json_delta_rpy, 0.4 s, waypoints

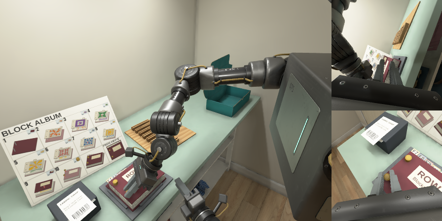R 577 121 72, 54 41 -73, 59 -81 -1, 17. L 416 43 72, 73 -68 5, -7 -14 -99, 14. Base. Camera 299 459 620, 30 -82 -50, -95 -32 -5

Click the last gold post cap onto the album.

{"right": {"position": {"x": 0.3, "y": 0.1, "z": -14.4}, "rotation": {"roll": -0.3, "pitch": -0.5, "yaw": -0.3}, "grip": 0.00}, "left": {"position": {"x": 0.0, "y": 0.0, "z": -0.1}}}
